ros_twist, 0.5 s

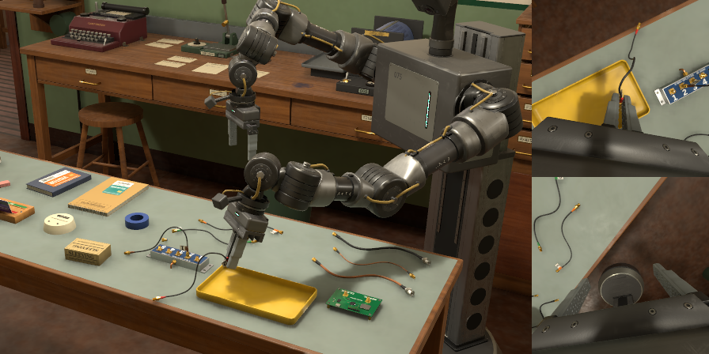R 576 -123 152, 0 0 -100, 0 -100 0, 110. L 784 272 66, 36 1 -93, -4 -100 -3, 7. Camera 1331 1505 849, -42 -82 -40, -89 45 2

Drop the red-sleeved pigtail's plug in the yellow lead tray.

right_twist: {linear: {x: 0.000, y: 0.000, z: 0.000}, angular: {x: 0.00, y: 0.00, z: 0.00}}
right_gripper: {position: 0.110}
left_twist: {linear: {x: -0.046, y: 0.008, z: -0.067}, angular: {x: -0.20, y: 0.13, z: -0.16}}
left_gripper: {position: 0.000}
